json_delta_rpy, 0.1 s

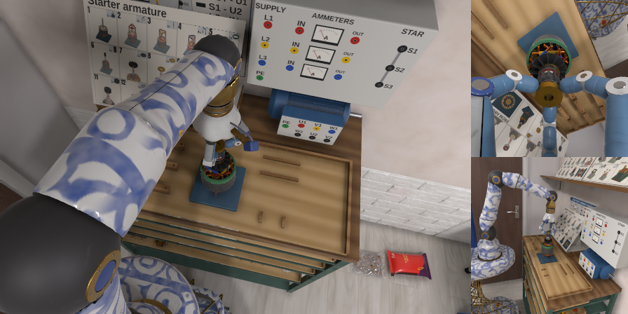R 453 -66 214, 0 0 -100, -46 89 0, 30, tips 0 -23 133, 19 11 133, -20 12 133. Base. Camera 120 -158 797, 48 7 -87, 22 -97 4

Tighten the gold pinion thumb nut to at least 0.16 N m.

{"arm": {"position": {"x": 0.3, "y": 0.2, "z": -0.3}, "rotation": {"roll": 0.0, "pitch": -0.2, "yaw": 1.5}, "grip": 0.18, "thumb": {"thumb_x": 0.0, "thumb_y": -1.8, "thumb_z": -0.1}}}
